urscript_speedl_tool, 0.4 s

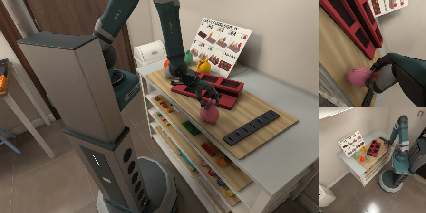R 177 548 647, 22 88 -42, 84 5 54, 32, tips 15 30 122, 20 77 125, 4 77 124. Base. Camera 1440, -6 63 77, 100 9 0

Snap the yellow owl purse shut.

speedl(in_tool([-0.002, -0.001, -0.005, 0.00, 0.00, 0.00]), a=5)
rq_move(41)
set_thumb([-0.003, -0.071, 0.005])
set_index([0.002, 0.037, 0.001])
set_middle([-0.001, 0.038, 0.001])
set_base([0.000, 0.000, 0.000])
